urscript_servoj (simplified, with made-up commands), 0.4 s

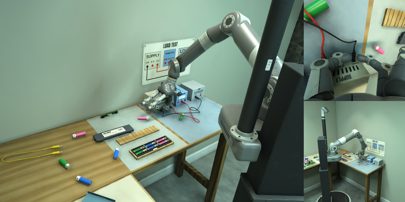R joints -13 59 26 87 -15 46 -108, 532 387 39, -20 28 -94, -55 77 34, 12, tips 0 -19 158, 30 125 157, 0 17 160, -30 125 157. Torso joints 835. Base. Camera -712 508 753, 88 -5 -47, -2 -100 6
servoj([-0.2232, 1.0251, 0.4470, 1.5246, -0.2663, 0.8023, -1.8776])
rq_move(234)
set_thumb([0.000, -0.019, 0.158])
set_index([0.030, 0.125, 0.157])
set_middle([0.000, 0.017, 0.160])
set_ring([-0.030, 0.125, 0.157])
set_torso([0.835])
set_base([0.000, 0.000, 0.0000])

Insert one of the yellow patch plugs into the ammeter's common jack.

servoj([-0.1807, 0.8681, 0.4234, 1.6835, -0.1908, 0.7256, -1.7213])
rq_move(231)
set_thumb([0.000, -0.020, 0.158])
set_middle([0.000, 0.018, 0.160])
set_ring([-0.030, 0.124, 0.157])
